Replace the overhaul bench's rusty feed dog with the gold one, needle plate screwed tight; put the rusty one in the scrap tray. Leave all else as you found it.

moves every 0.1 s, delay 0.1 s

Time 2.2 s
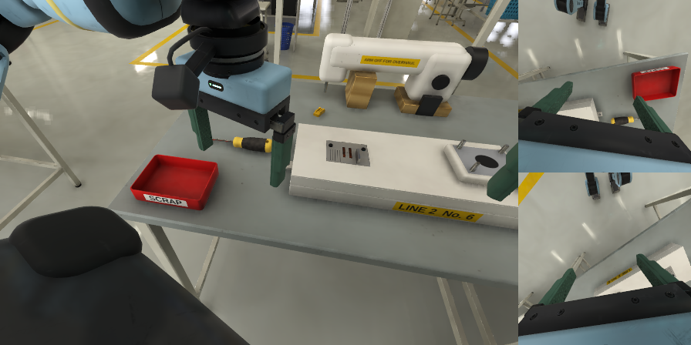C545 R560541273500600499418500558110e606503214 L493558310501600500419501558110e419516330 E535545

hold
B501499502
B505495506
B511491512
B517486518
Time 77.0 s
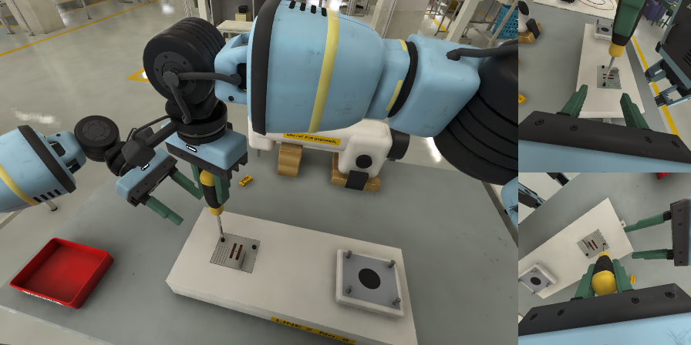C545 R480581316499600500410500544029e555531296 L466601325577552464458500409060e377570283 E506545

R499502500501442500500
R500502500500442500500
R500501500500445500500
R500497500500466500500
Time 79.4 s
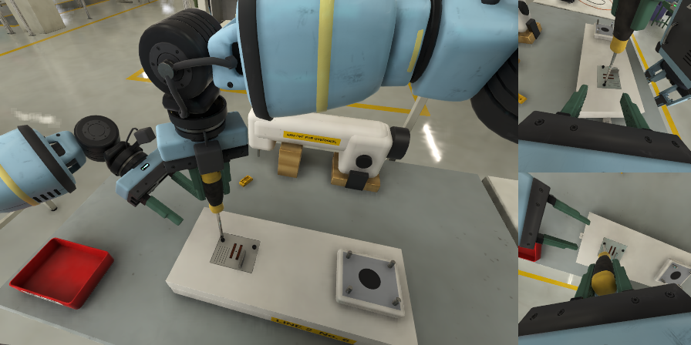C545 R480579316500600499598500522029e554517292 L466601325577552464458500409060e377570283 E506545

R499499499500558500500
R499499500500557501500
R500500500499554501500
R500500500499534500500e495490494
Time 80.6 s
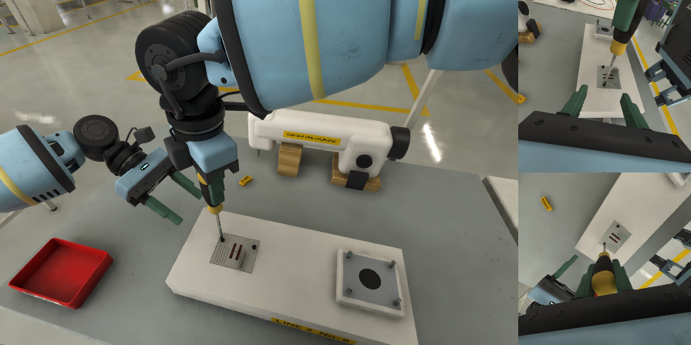C545 R480580315500600500558500419029e550508287 L466600325577552464458500409060e377570283 E506545

R501502501500454500500
R501501500501444500500
R501501500501442500500
R501502501501442499500
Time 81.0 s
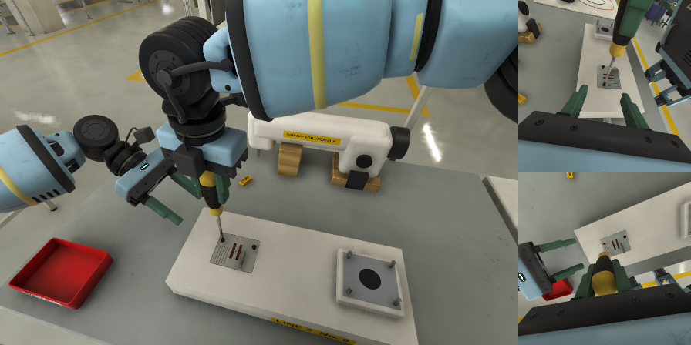C545 R480581315500600500596500472029e552513290 L466600325577552464458500409060e376570283 E506545

R501502501500442499500
R501502501500442500500
R501502501501441500500
R501502501501441500500
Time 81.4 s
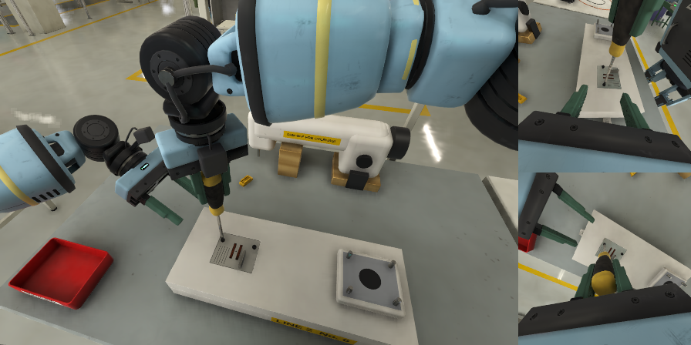C545 R480581315500600500583500556029e554519292 L466600325577552464458500409060e377570283 E506545

R501502501501441499500e503509503
R500502502501442499500
R500502502500441499500
R500502502500441500500
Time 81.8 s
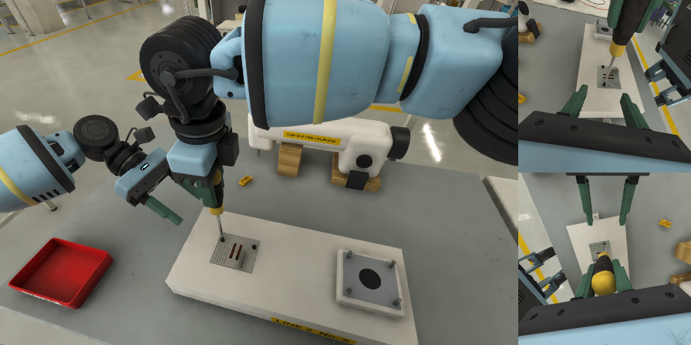C545 R480581316500600500509500600029e555523294 L466600325577552464458500409060e377570283 E506545

R501502501501442500500
R500502501501442500500
R500502501501441499500
R500502501501441499500
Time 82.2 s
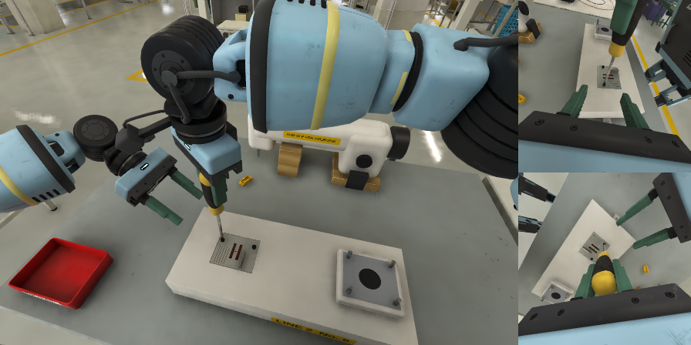C545 R480581316500600500429500571029e555528295 L466600325577552464458500409060e376570283 E506545

R500502501501442500500e501504501
R500502501500442500500
R500502501501441499500
R500502500501441499500
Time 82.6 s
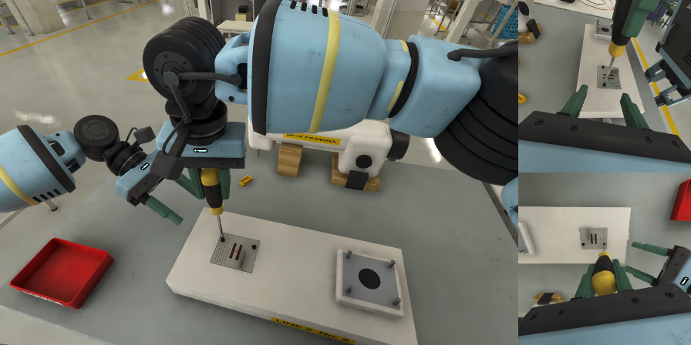C545 R480581316499600500400499490029e555530296 L466601325577552464458500409060e377570283 E506545

R500501501501446499500
R500497501500466499500
R500493501500492499500
R501493501500522500500
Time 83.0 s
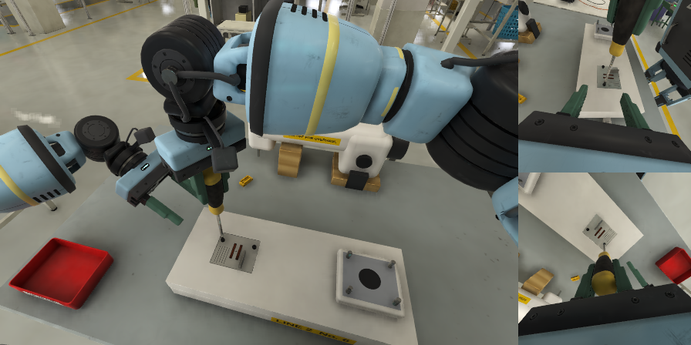C545 R480580316500600500425500434029e555533296 L466601325577552464458500409060e377570283 E506545

R500497500500546501500
R500500500500556500500
R501500500500558500500
R501499500500558501500e502490498
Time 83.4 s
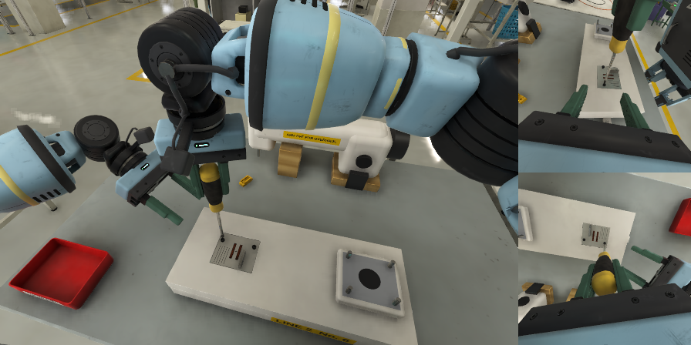C545 R480579316500600500400500496029e555530296 L466601325577552464458500409060e377570283 E506545

R501499500500558501500
R501500500499558501500
R500500500499558501500
R500500500500558500500
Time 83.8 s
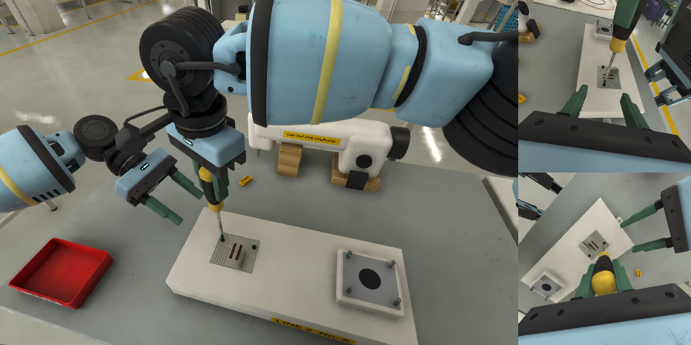C545 R481579316500600500433500574029e555527295 L466600325577552464458500409060e377570283 E506545

R500499499500558500500e499487496
R500500499500557501500
R501499500500558501500
R501500499499558501500
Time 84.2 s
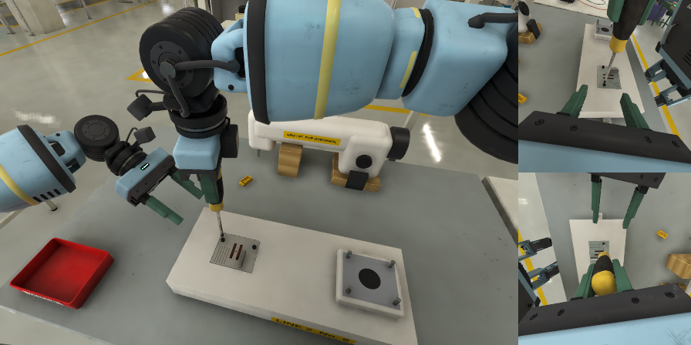C545 R481579316500600500514500599029e555523294 L466601325577552464458501409060e377570283 E506545

R500499499500558500500
R499500499500558500500e496485495
R499500499500558500500
R499500499500557501500
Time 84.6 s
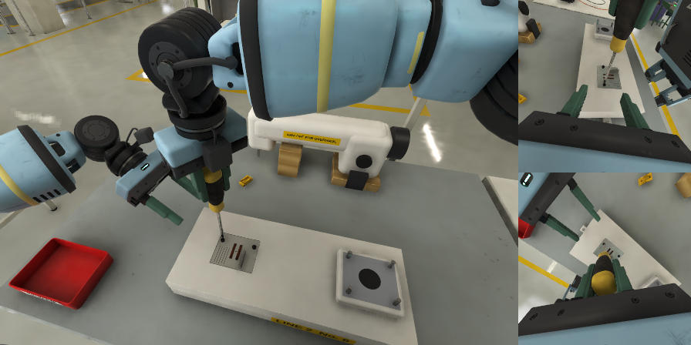C545 R481579316500600500585500552029e554518292 L466601325577552464458500409060e377570283 E506545

R499499500500558501500
R500499500499558501500
R499500500499558500500e493484491
R499500500500558500500
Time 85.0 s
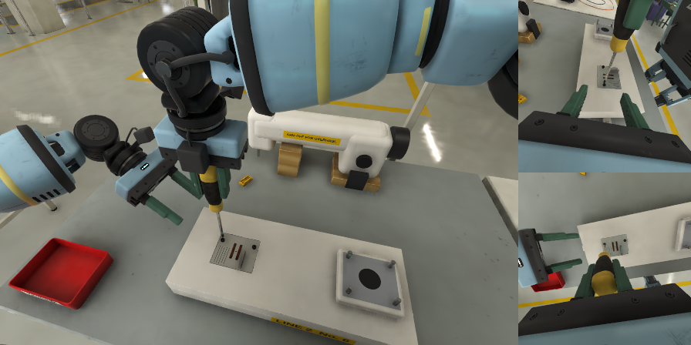C545 R480579315499600500595500468029e553512290 L466601325577552464458500409060e377570283 E506545

R499499500500554500500
R500499499500534500500
R500500500500512500500
hold
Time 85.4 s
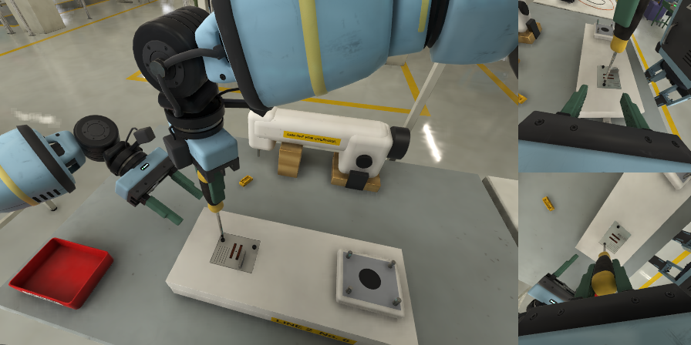C545 R480579315500600501558500418029e550507286 L466601325577552464458500409060e377570283 E506545

hold
R500504500500500500500
R500508500500496500500
R500507499500476500500
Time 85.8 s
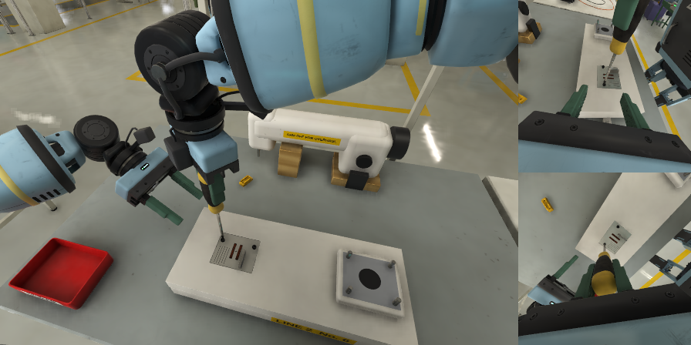C545 R480580315500600500558500418029e549507286 L466601325577552464458500409060e377570283 E506545

R501503500500454500500
R501501500500444500500
R501501501500442500500
R501501501501441500500
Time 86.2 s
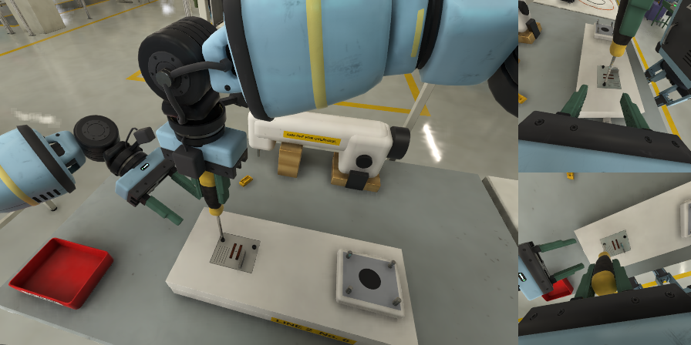C545 R480581315500600500596500472029e552512289 L466601325577552464458500409060e377570283 E506545

R501501501501441500500
R501501501501441500500
R501501502500441500500
R501501502500441500500
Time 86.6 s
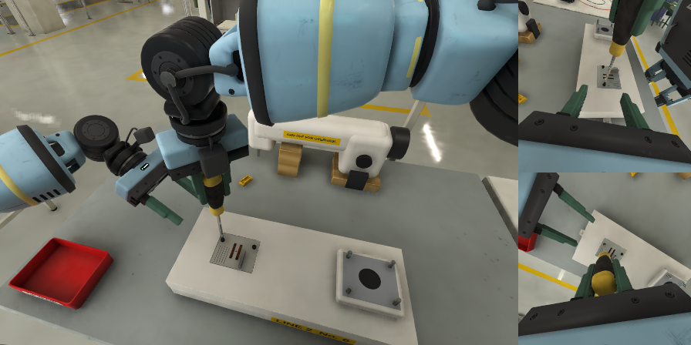C545 R481581315500600500583500556029e554518292 L466601325577552464458500409060e377570283 E506545

R501501502501442500500
R501501501501442500500e503509503
R500501502501441500500
R500502502501441500500
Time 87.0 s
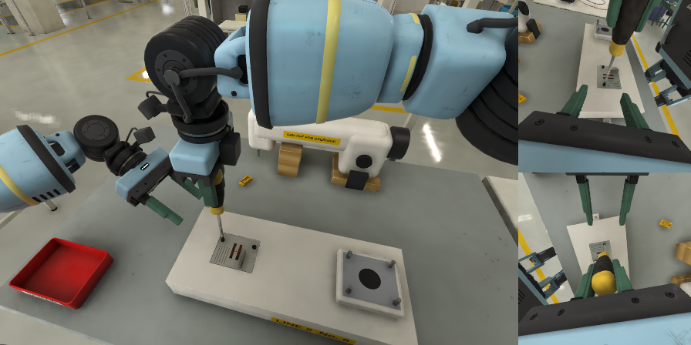C545 R481581316499600500509500600029e555523294 L466601325577552464458501409060e377570283 E506545

R500502502501442500500
R499502502501442500500
R499502501501442499500
R499502501501442499500
